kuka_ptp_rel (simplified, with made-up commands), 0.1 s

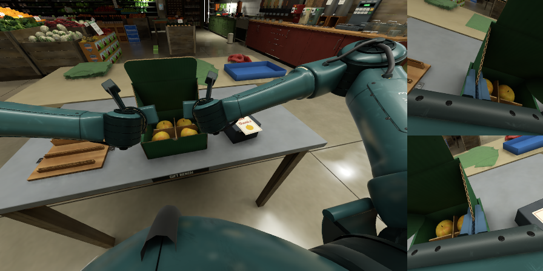R joints 106 31 -110 123 -151 84 108, 534 -95 161, 92 -4 -40, -6 -100 -4, 2. L joints 108 31 -112 124 -150 85 111, 531 100 161, 91 6 -40, 9 -100 5, 2. Torso joints 283. Base. Head -13 43. Camera 110 -18 416, 71 -16 -69, -22 -98 0

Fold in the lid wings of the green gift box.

R: PTP_REL {A1 -0.77, A2 -0.29, A3 -0.80, A4 0.59, A5 -2.64, A6 1.21, A7 1.35}
R: GRIP(0.9)
L: PTP_REL {A1 -0.70, A2 -0.40, A3 -0.81, A4 0.49, A5 -2.43, A6 1.18, A7 1.27}
L: GRIP(0.2)
